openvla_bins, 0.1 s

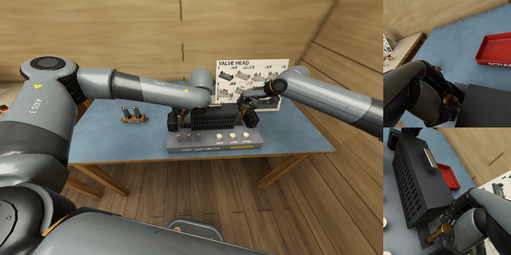R 253 -84 611, 1 65 76, -69 -55 48, 16, tips 16 32 123, 25 64 124, 6 65 124, -13 42 57. L -44 -71 602, 0 65 76, 80 45 -39, 16, tips 17 -30 123, 25 -65 125, 6 -61 123, -14 -42 56. Camera 1357, 0 -66 -75

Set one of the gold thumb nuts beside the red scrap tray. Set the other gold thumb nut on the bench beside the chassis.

128 127 127 128 128 128 2 128 128 128 128 128 128 128 128 128 128 128 128 127 128 127 128 128 128 3 128 129 128 128 128 128 128 127 128 128 128 128
